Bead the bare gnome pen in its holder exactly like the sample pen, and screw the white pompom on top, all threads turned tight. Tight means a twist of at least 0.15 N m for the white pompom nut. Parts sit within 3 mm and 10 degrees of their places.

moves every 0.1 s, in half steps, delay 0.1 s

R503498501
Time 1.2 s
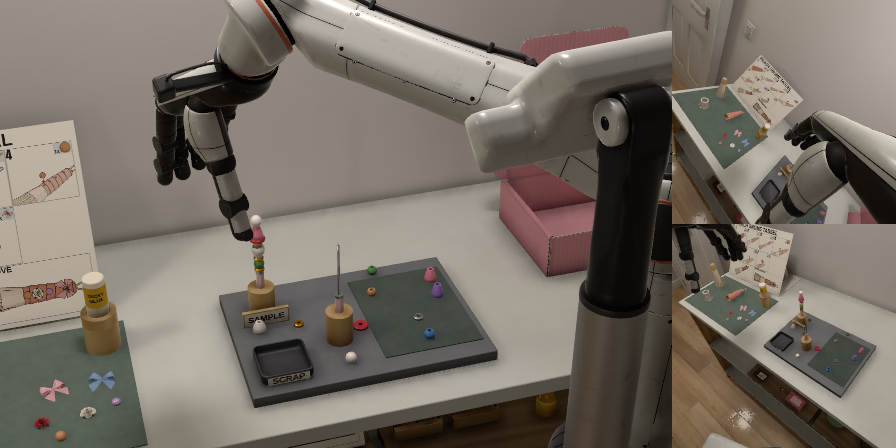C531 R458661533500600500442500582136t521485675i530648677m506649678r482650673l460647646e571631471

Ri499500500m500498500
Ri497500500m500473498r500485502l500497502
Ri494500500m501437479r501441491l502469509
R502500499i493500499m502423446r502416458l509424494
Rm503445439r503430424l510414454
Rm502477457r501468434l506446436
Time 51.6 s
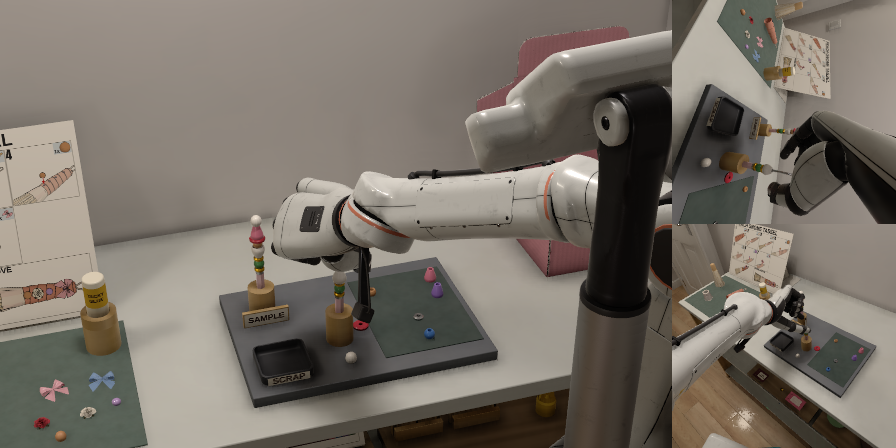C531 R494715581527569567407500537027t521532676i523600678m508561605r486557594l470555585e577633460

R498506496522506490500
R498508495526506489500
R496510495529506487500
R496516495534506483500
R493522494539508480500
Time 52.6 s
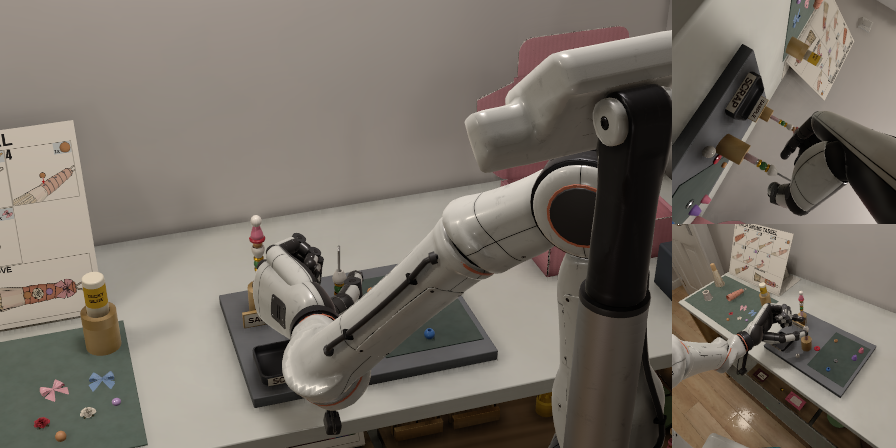C531 R492721580548513587413499548027t521532676i522601678m509561606r486557594l470555585e556631478

R502522499518506487500
R504512500
hold
hold
hold
hold
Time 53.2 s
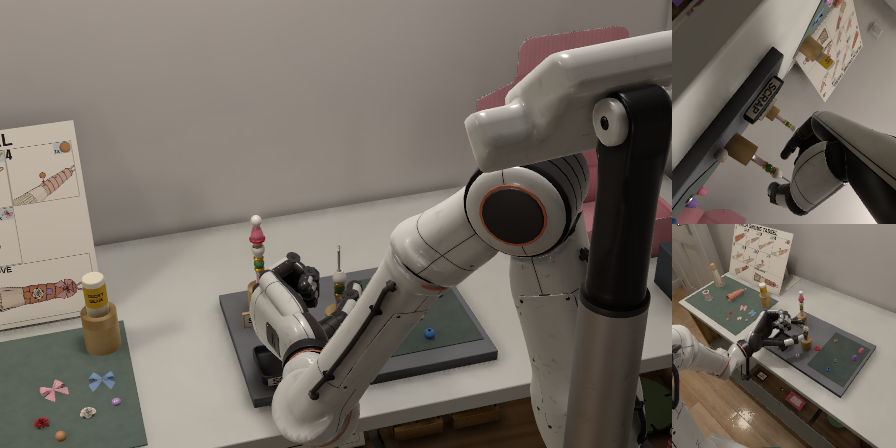C531 R492724579551500586414499551027t521532676i522601678m509561606r486557594l470555585e541634484

R503498501
R503498503
hold
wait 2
R507500501t500505500i499495500
R511502504t500510500i499490500
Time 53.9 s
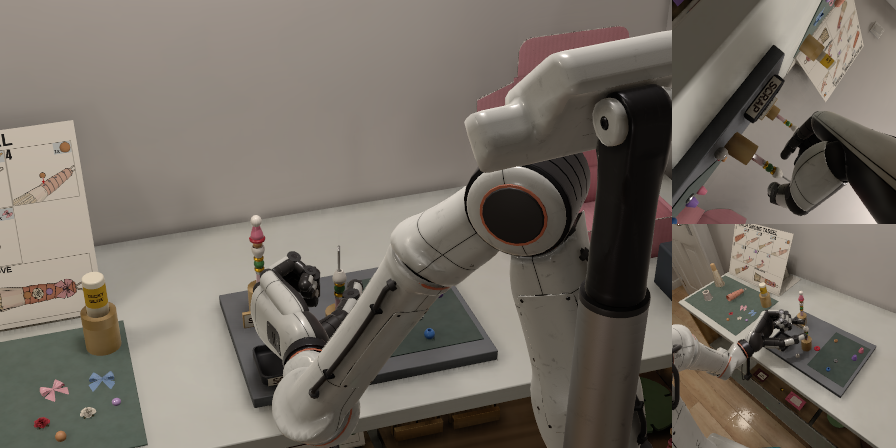C531 R492724580551500586414499551027t521532676i522601678m509561606r486557594l470555585e542634484

R510502507t500502500i500497500m500501499r500500499l500501499
R505500507t500502500i500497499m500501497r500500497l500501498
R505498507t500502500i500496500m500501500r500499500l501500500
Rm500500501r500500501l500500501
R505498502t500504500
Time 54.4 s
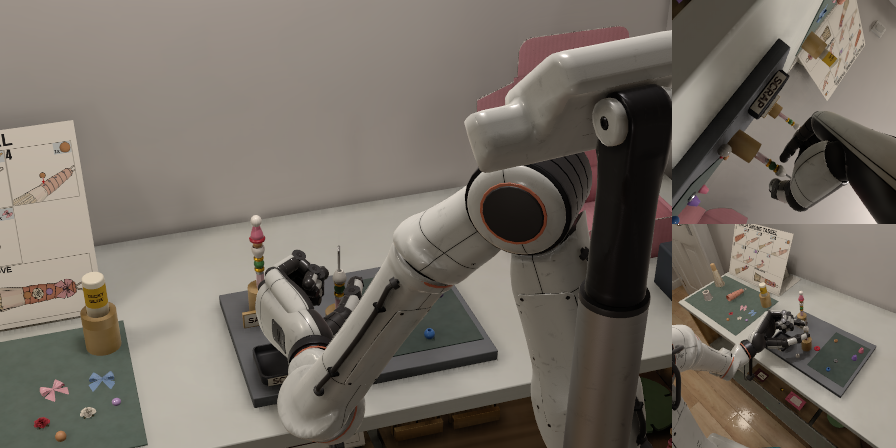C531 R494724581551500586414500551017t521539676i521593678m509562604r486557593l470556584e542634484

Ri500497499m500499500r500501500
R503500501t500502500i500497499m500500497r500500497l501500498
Rt500503500i500495500m500500501r500499500l501500500
Rt500504500m500500501r500500501
Rt500504500i500496500
Rt500504500i501495500
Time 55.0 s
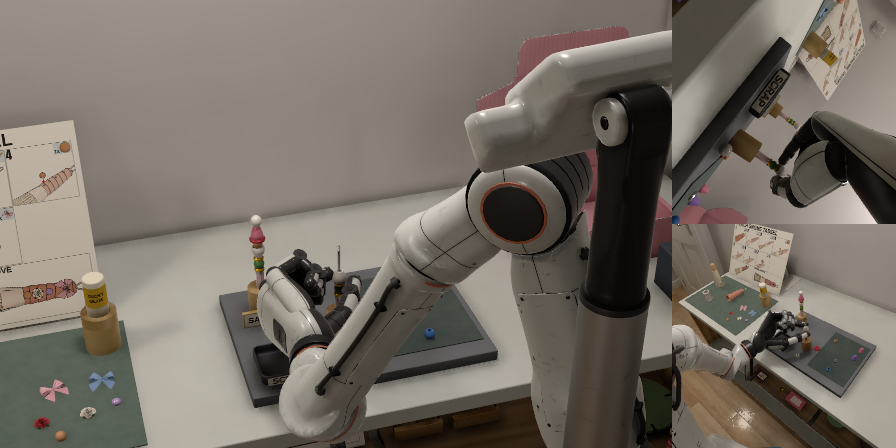C531 R494725582551500586414499551008t521544676i522586678m509562605r486557593l470556584e542634484

Rt500504500i500499500
Rt500502499i500498499m500500499r500500499l500500499
Rm500500497r500500497l500500498
Rt500501499m500500496r500500496l500500497
Rm500500496l500500497
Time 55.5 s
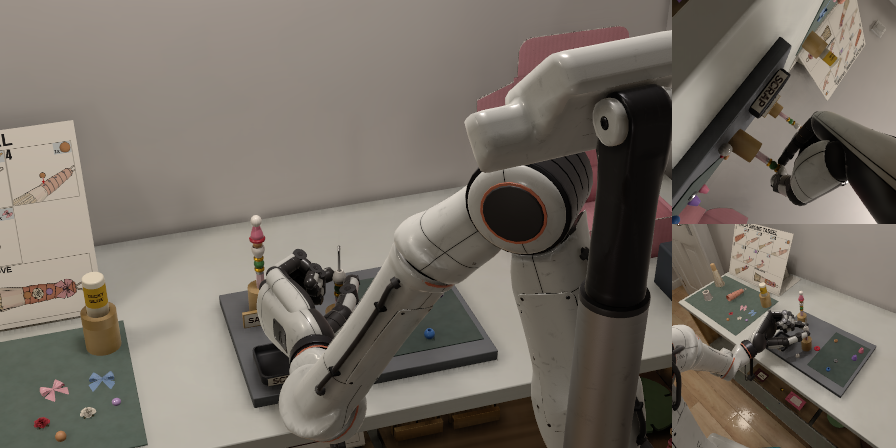C531 R494725582551500586414499551006t521546676i522585678m509562604r486557593l470556584e542634484

hold
hold
Rr499501499
R502498499
hold
hold
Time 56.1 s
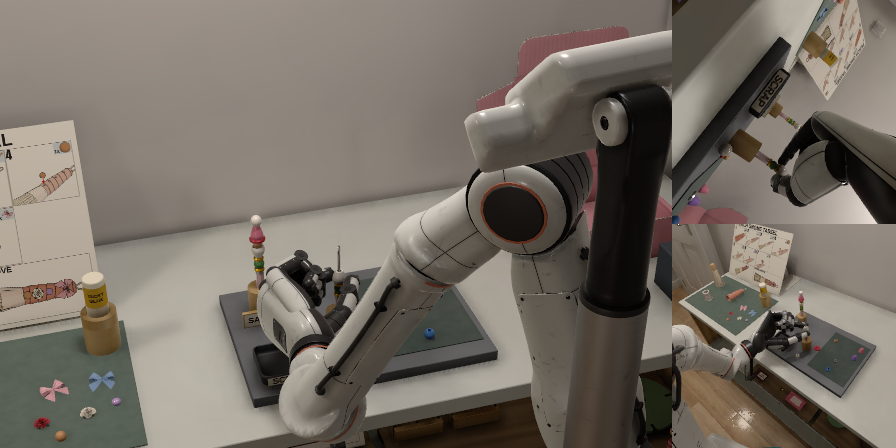C531 R494724582551500586414499551006t521546676i522585678m509562601r486558589l469556581e542634484

R501486497
R501470497
R502460499
R503456501
R504452500
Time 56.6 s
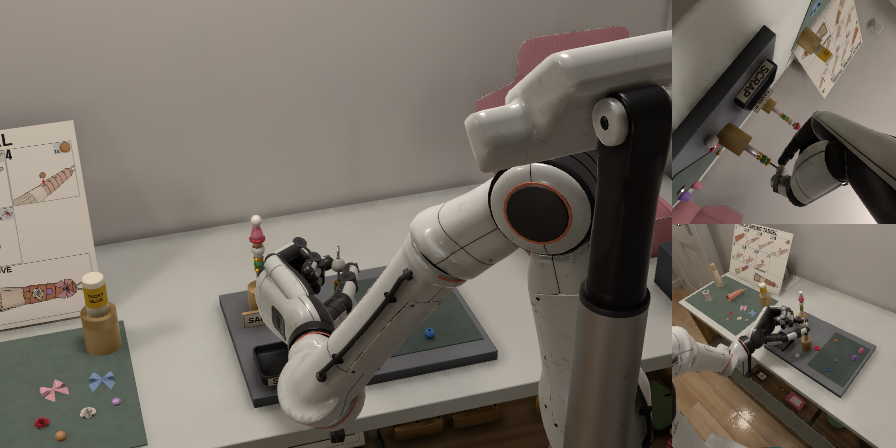C531 R494718581551500586414500551006t521546676i522585678m509562601r486558589l469556581e547633482

R504452498499500498500
R502452499498500486500
R502454499498500470500
R503462501498500455500
R504470500497500444500
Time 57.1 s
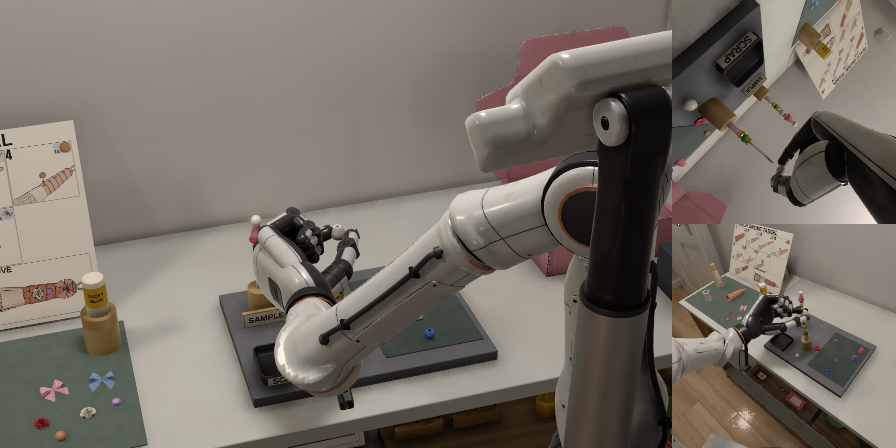C531 R494705581551493586415514551006t521546676i522585678m509562601r486558589l469556581e558631476

R504476500497500438500
R504478500495500439500
R504482500495500439500
R506486499495500439500
R508490499494500437500
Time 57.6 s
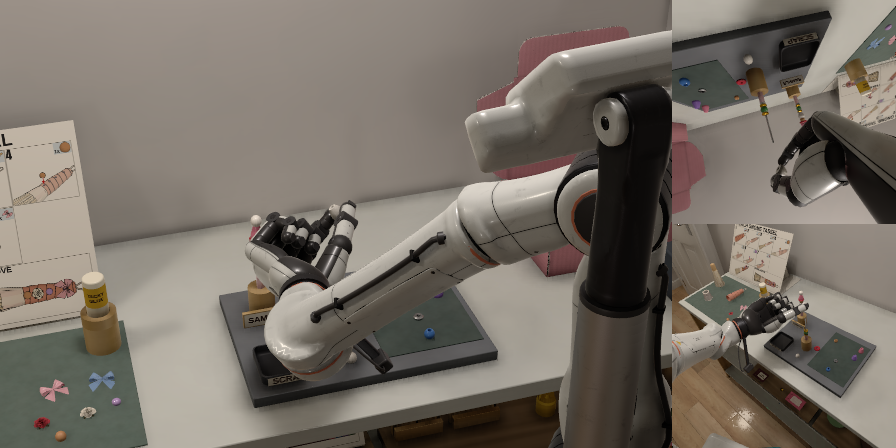C531 R495698581539469587438561550006t521546676i522585678m509562601r486558589l469556581e561631475

R509490500497500438500
R509492500497500438500
R509496500495502439500
R508498499495502439500
R508500499497502438500
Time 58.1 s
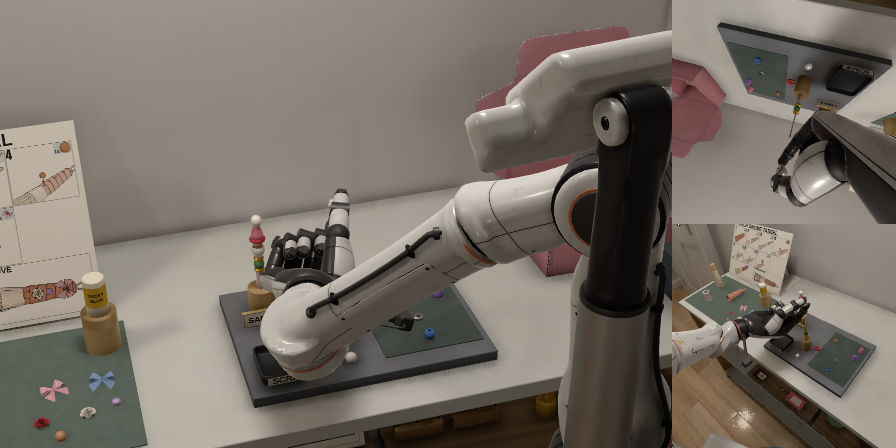C531 R495696581515456588485587546006t521546676i522585678m509562601r486558589l469556581e560631475

R509502500497502438500
R509502500497500438500
R509504500495500439500
R509506500496502441500
R507506501497502438500
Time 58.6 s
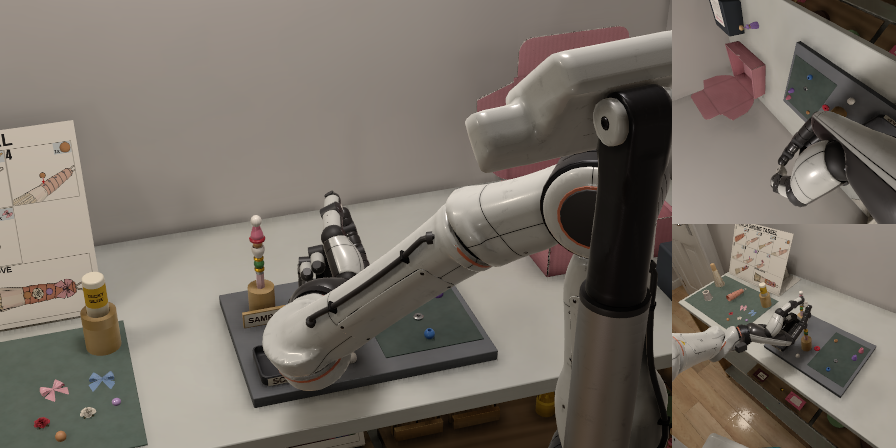C531 R496697581488459590538582543006t521546676i522585678m509562601r486558589l469556581e558631476

R506506499497502438500
R508508499497502440500
R506510499497500438500
R506510499497500438500
R504508500497500440500
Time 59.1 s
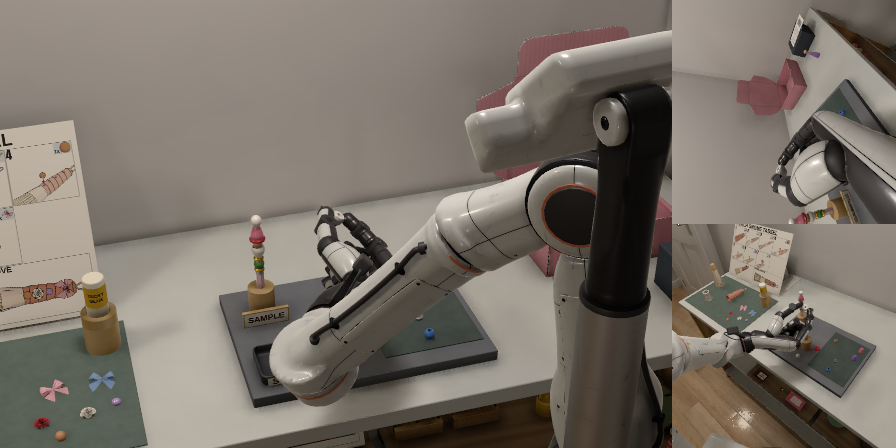C531 R496700581467477592579547540006t521546676i522585678m509562601r486558589l469556581e555631478

R504510500497502444500
R504510500499502448500
R503508501498500455500
R503504501498500466500
R502502499501500482500
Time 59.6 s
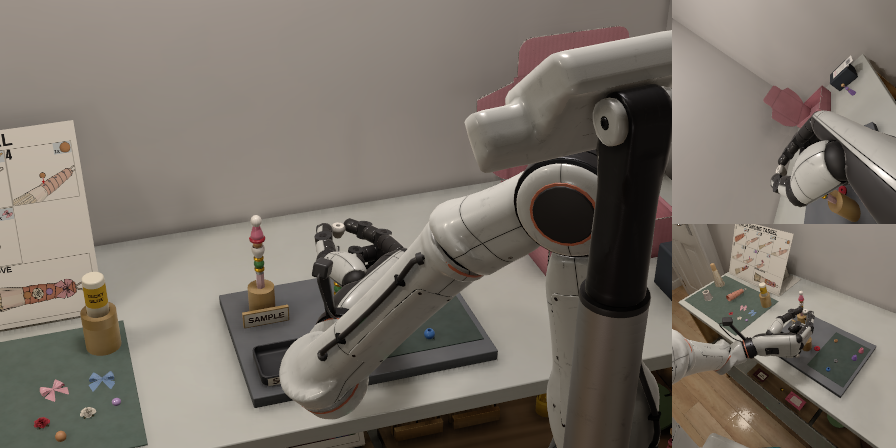C531 R496704581461499592592505539006t521546676i522585678m509562601r486558589l469556581e553632479

hold
hold
hold
R500504500
R500510500
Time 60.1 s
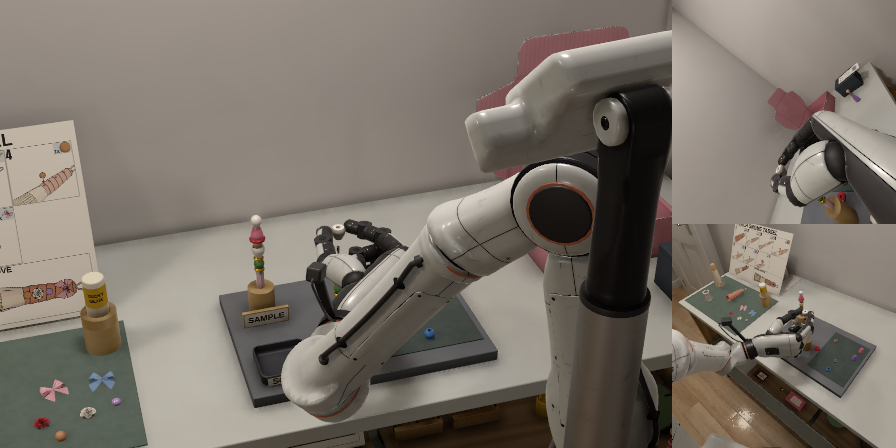C531 R496704581461500592592500539006t521546676i522585678m509562601r486558589l469556581e552632480

R500512500
R500510500
R502508499
R503508501
R503510501
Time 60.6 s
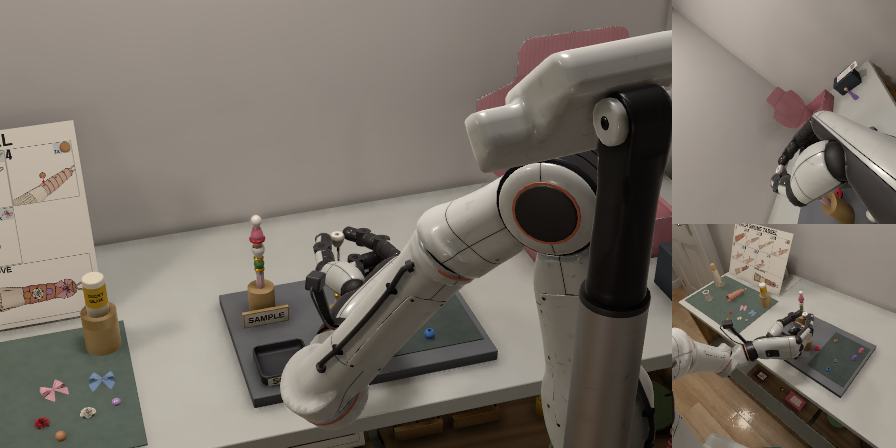C531 R496707581461500592592500539006t521546676i522585678m509562601r486558589l469556581e549632481

R502512499
R502522499
R501530502
R501540502499500498500
R500544500
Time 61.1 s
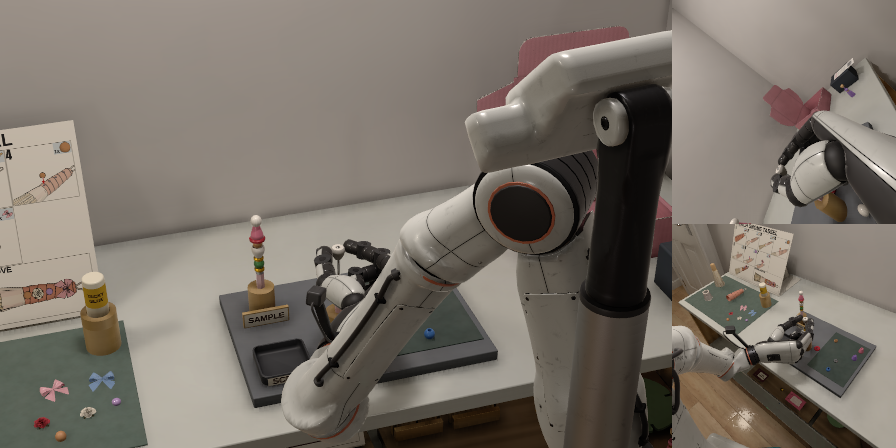C531 R496714581461500592592500539006t521546676i522585678m509562601r486558589l469556581e544634484

R502542499
R503532501
R503518501
hold
hold
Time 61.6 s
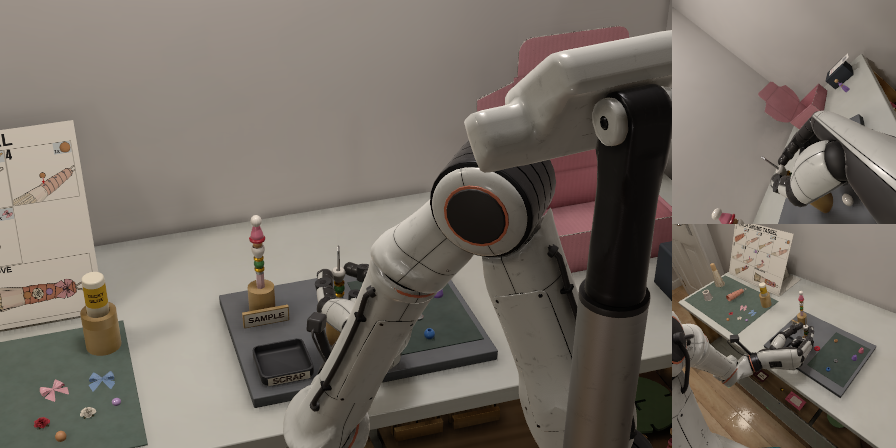C531 R496722582461500592592500539006t521546676i522585678m509562601r486558589l469556581e534637488

hold
Rt501500501i500502501m500500499l501501499
Rt501489503i499518504m499500500
Rt500466504i498535504m500500502r500500501l501500500
Rt499448500i498546500m500500503r500500503l500499502
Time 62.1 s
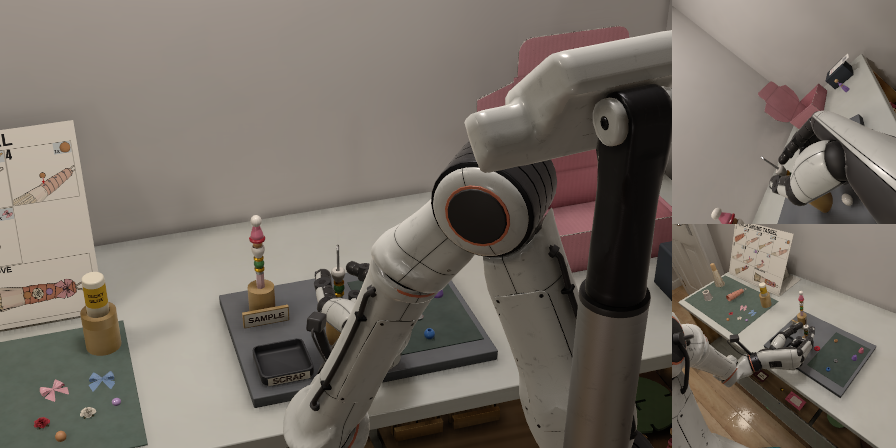C531 R496722582461500592592500539018t522540678i522596681m509562600r485558589l470557580e534637488

Rt500456497i500543495m500500503r500499504
Rt500473495m500500503r500500503l500500503
Rt500487496i501514496r500499502
Rt500493498l501500502
hold
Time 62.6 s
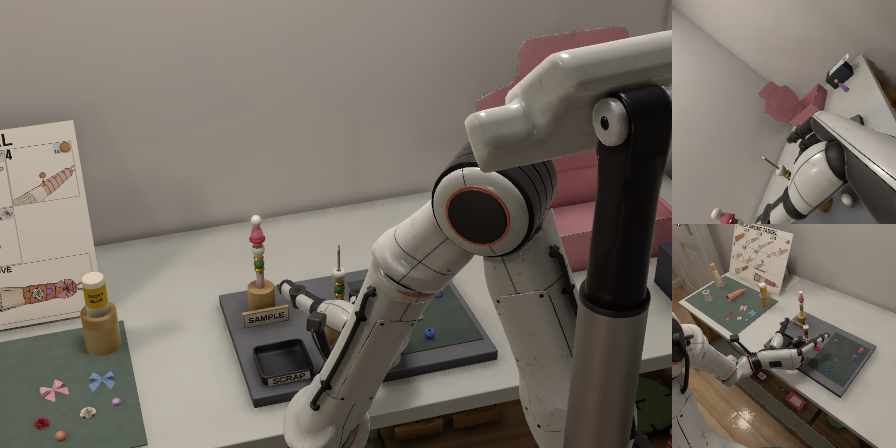C531 R496722582461500592592500539096t521486676i521645677m509562605r486557593l469556584e535637488

R502492499499502503500t500509502i500497501
R501470502498508505500t500516502i500492501
R500450504497514508500t500515501i500489500
R499446507495522513500t500510500i500490500
R500452509492528517500t500509499i500491499
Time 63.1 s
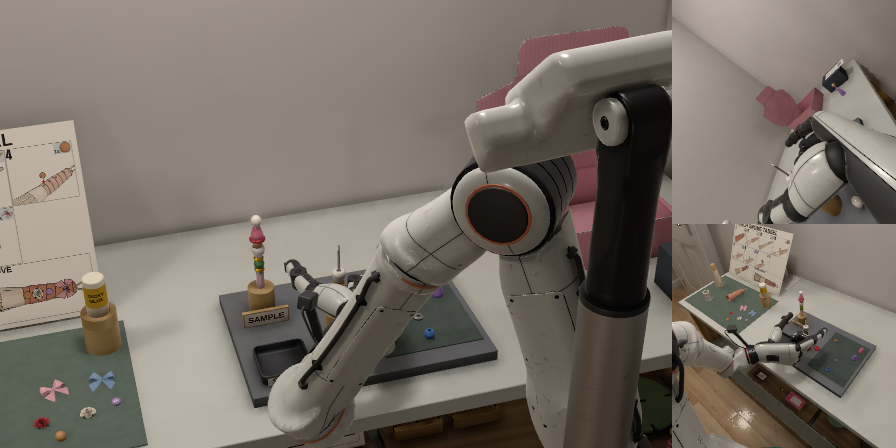C531 R496715582468501595595505532076t522500677i521633678m509562605r486557594l470556584e539635486

R498462510491530519500t500511500i500489500
R498468510494530520500t500511500i500489500
R499472512496530519500t500512500i500488500
R499474513494530520500t500510499i500489496
R501476513494530520500t500509494i500489489
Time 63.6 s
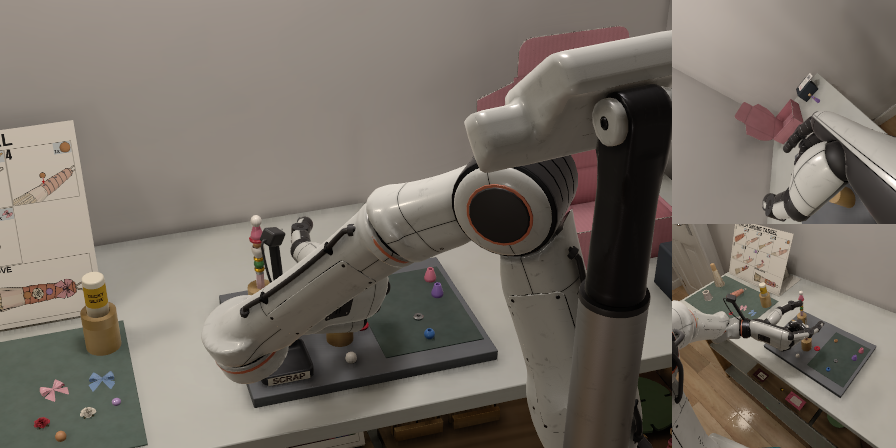C531 R497706585496505600597524503051t522516677i521616678m509562605r486557594l470556584e539635485

R500478511496530521500t500508489i502488481
R500480511496528521500t500508484i502489483
R499482513496528521500t500503491i501497491
R502482514496530521500t501505489i500498497
R501484513499530522500t501506494i500498499
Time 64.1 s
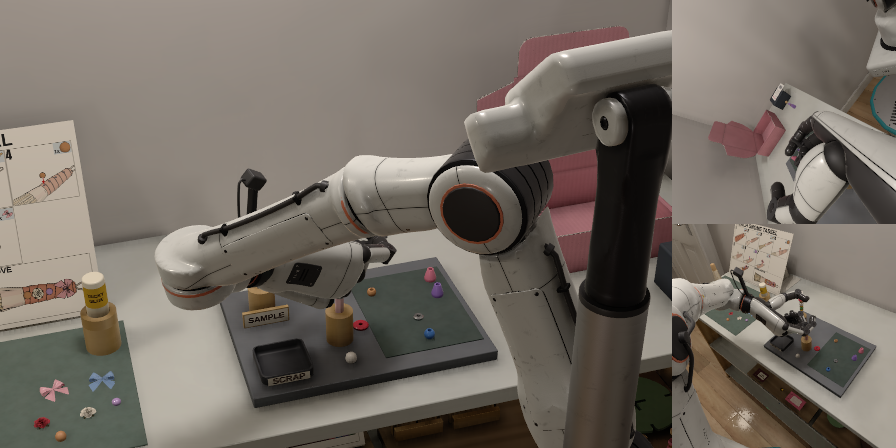C531 R498701588523512597587543474032t522528661i523601657m509562605r486557594l470556584e534638490

R501484513499528522500t502505496i501498499
R502484514498528521500t502502499i500499500
R502486514498528521500t500501499
R502486514501528522500
R504488514501528522500
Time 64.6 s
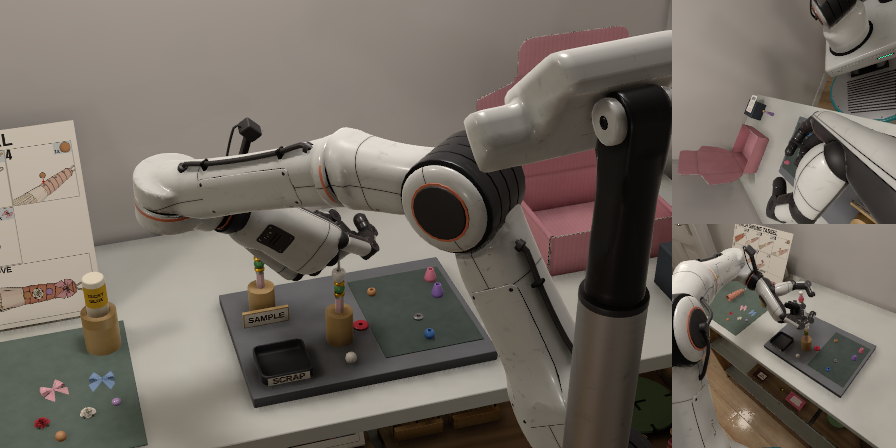C531 R499698591546522586565558451025t524534655i524599657m509562605r486557594l470556584e528642497

R504488514501528522500
R504490514501528522500
R504490514502528523500
R504490514502528523500
R506490515503528521500
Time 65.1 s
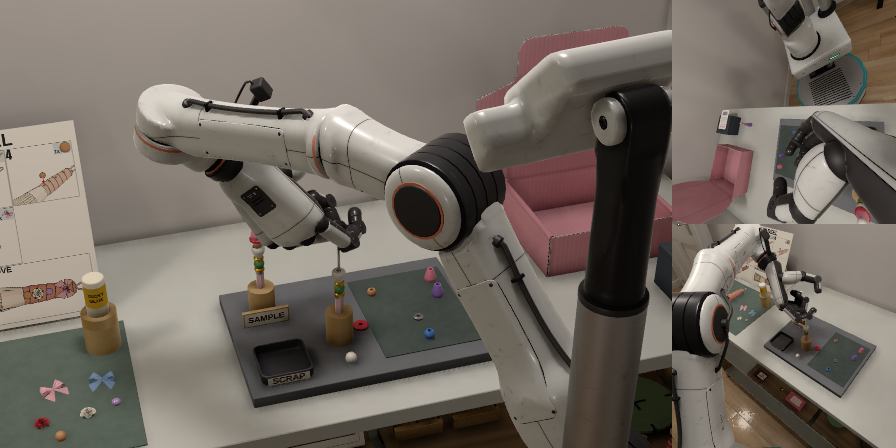C531 R500696594562534571534569436025t523534655i524599657m509562605r486557594l470556584e524646505

R506492515503530521500
R506494515503528521500
R506492515503528521500
R506494513503528521500
R506496515503528523500
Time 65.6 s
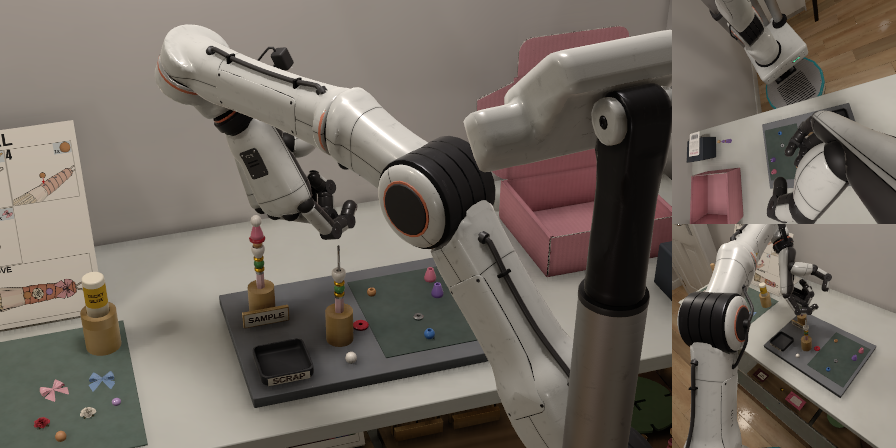C531 R501695597571547552500573432025t523534655i524599657m509562605r486557594l470556584e523652515

R506496515505528522500
R508496514504530520500
R508496514504530520500
R508498514505528522500
R508498514505528522500
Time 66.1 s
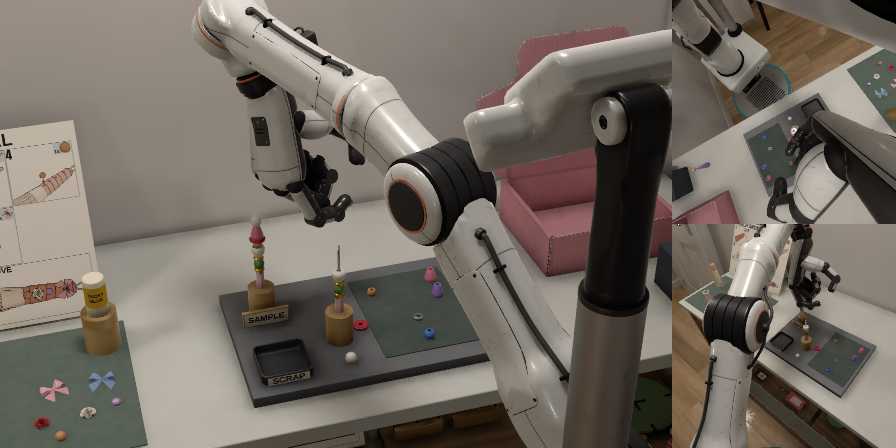C531 R502695600573561532467572439025t523534655i524599657m509562605r486557594l470556584e525656523

R508498514505530522500
R508500514503530523500
R508502514505528522500
R510504513505528522500
R509504511505528522500
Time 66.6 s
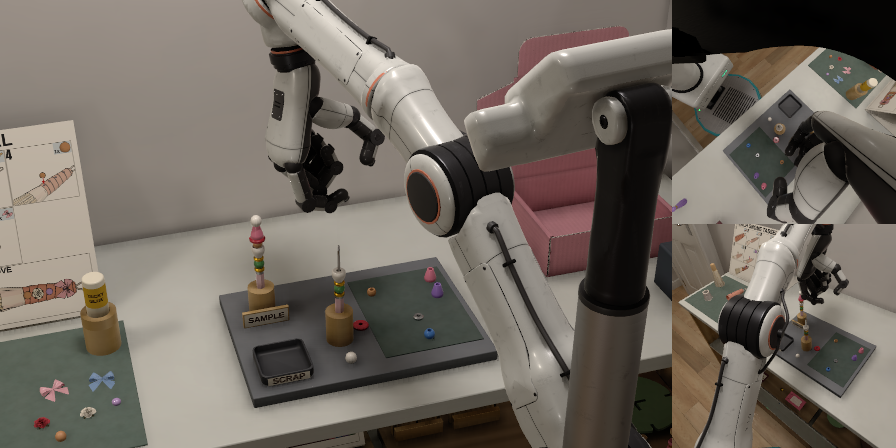C531 R503697603566574515437564456025t523534655i524599657m509562605r486557594l470556584e530657528

R509506511505530522500
R509506511506530524500
R509508511508530523500
R509510511508528523500
R509512509506528524500
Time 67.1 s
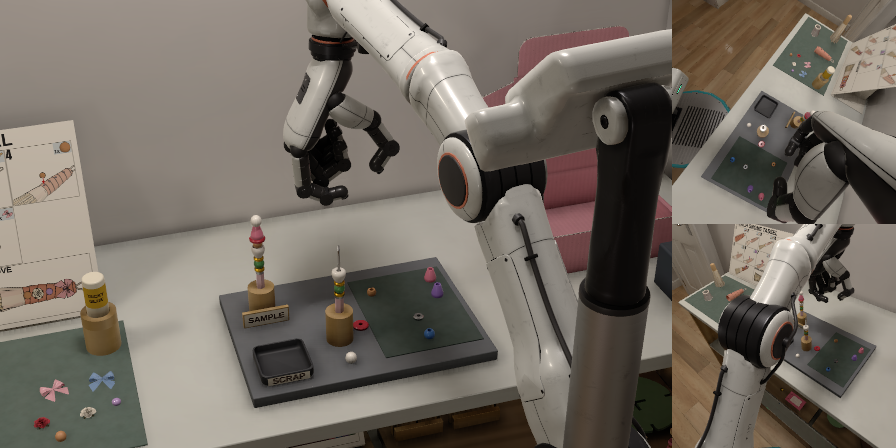C531 R504700606552585500416551480025t523534655i524599657m509562605r486557594l470556584e539652526

R511514510506530524500
R511516510508530523500
R510520509508530523500
R510522507508530523500
R512526508508530523500
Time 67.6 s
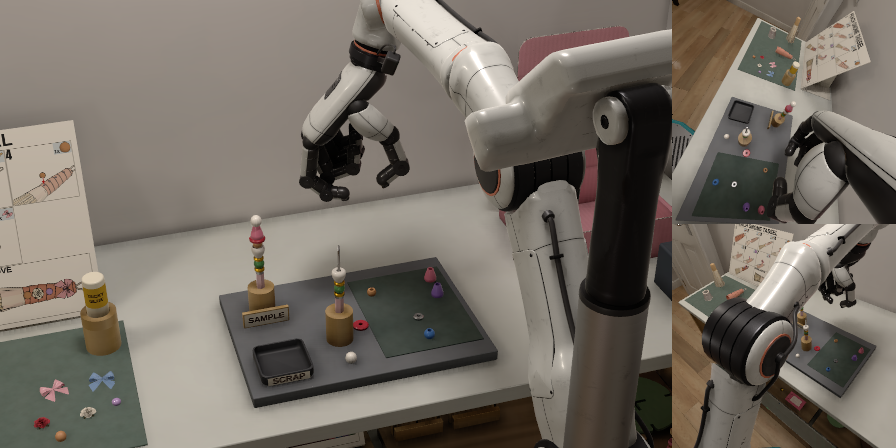C531 R506705608533594492406533508025t523534655i524599657m509562605r486557594l470556584e548645520

R512530508508530523500
R511538506506530524500
R511546506506530524500
R511558506507530521500
R511570504507528521500
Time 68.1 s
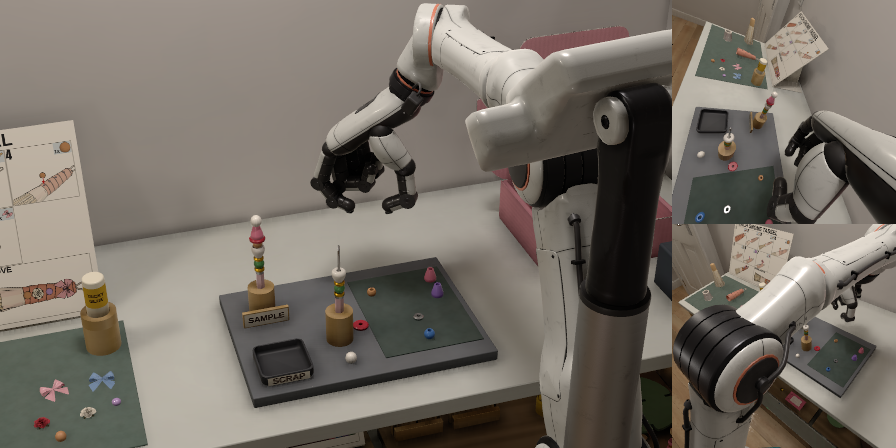C531 R507716611510599489408513536025t523534655i524599657m509562605r486557594l470556584e555640511

R510580502506524519500
R507582501506518513500
R505574498505510507500
R503558497503504503500
R502532495
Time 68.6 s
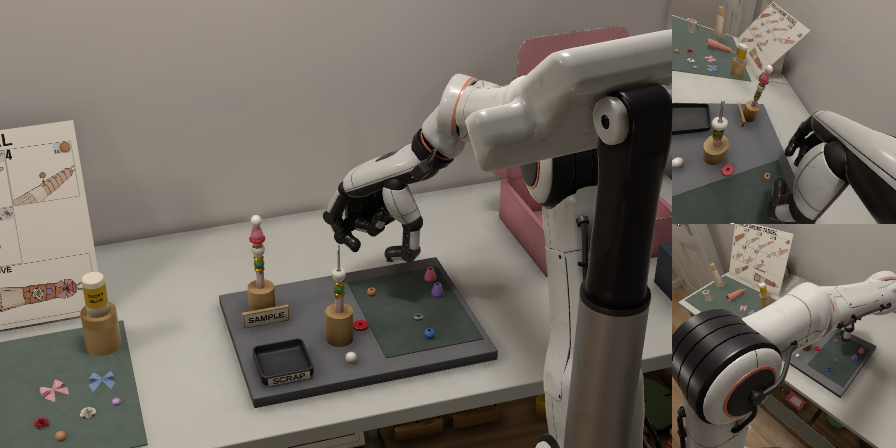C531 R508736613496600492414501551025t523534655i524599657m509562605r486557594l470556584e558638509

hold
R501498497
hold
hold
hold
R498498496
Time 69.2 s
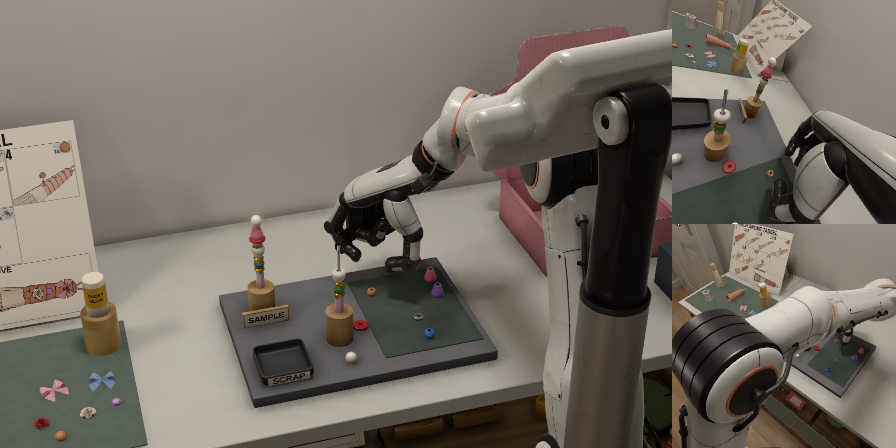C531 R508739613496600493414500551025t523534655i524599657m509562605r486557594l470556584e558639510

hold
hold
Rt500501500i500499500
R501506497t501507500i501494500
R500516496t501512500i501488500
R498524496t501511500i501488500
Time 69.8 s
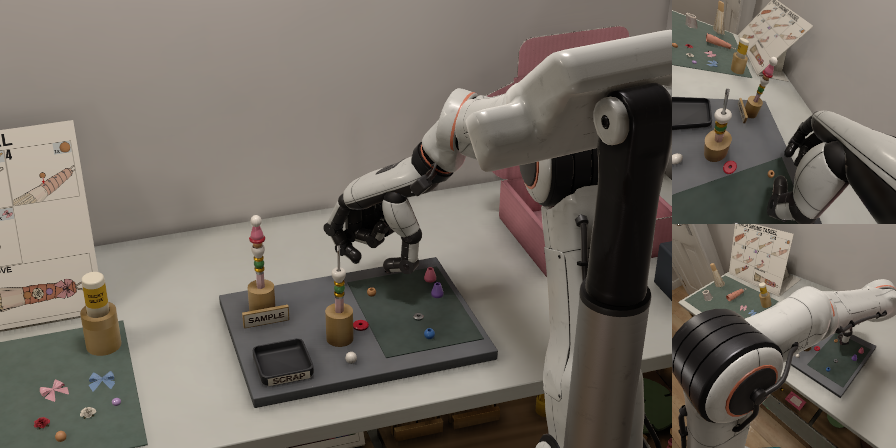C531 R508740612496600493414500551019t524538655i524595657m509562605r486557594l470556584e558639510

R498524496t501508500i501495500
R500522496t500494499i500499499
R500522496t500494499i500499499m500500498r500501498l500500498
R498522496t500498500i500498500m499500500r500501500l501500500
R498520496t500506500r500500501l500500501
